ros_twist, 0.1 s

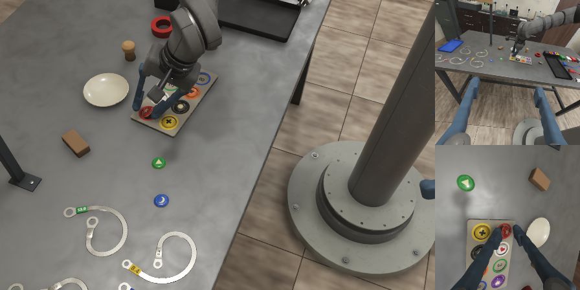R 631 -300 32, 29 -33 -90, 59 -68 43, 26. L 430 184 232, 41 -79 -46, -88 -47 1, 124. Camera 920 271 776, -37 -44 -82, -77 63 1

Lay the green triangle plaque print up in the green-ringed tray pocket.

right_twist: {linear: {x: -0.030, y: 0.019, z: -0.003}, angular: {x: 0.00, y: 0.00, z: 0.00}}
right_gripper: {position: 0.026}
left_twist: {linear: {x: 0.000, y: 0.000, z: 0.000}, angular: {x: 0.00, y: 0.00, z: 0.00}}
left_gripper: {position: 0.124}
